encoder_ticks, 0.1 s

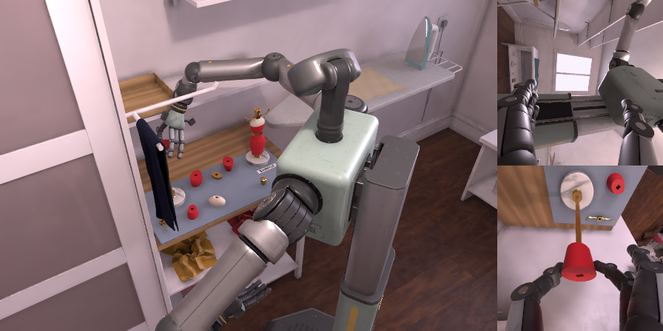R joints 96 32 -101 65 -55 25 -27, 723 -132 1029, 20 52 -83, -93 36 0, 39, tips 0 -31 145, 23 77 145, 0 27 146, -23 78 145. L joints 40 57 -114 92 0 81 -155, 195 140 865, -32 -90 30, 19 25 95, 126, tips 0 76 145, 23 -74 147, 0 -74 147, -23 -74 147. Torso joints 766. Base. Camera -186 874 2004, 37 -68 -63, -89 -46 -2
3142,2408,904,2789,1420,2337,1744,39,0,-31,145,23,77,145,0,27,146,-23,78,145,2501,2694,750,3090,2048,2965,280,126,0,76,145,23,-74,147,0,-74,147,-23,-74,147,766,0,0,2048

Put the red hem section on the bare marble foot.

3138,2408,904,2790,1423,2334,1744,25,0,-13,140,23,78,145,0,2,138,-23,78,145,2501,2694,750,3090,2048,2965,280,126,0,76,145,23,-74,147,0,-74,147,-23,-74,147,766,0,0,2048
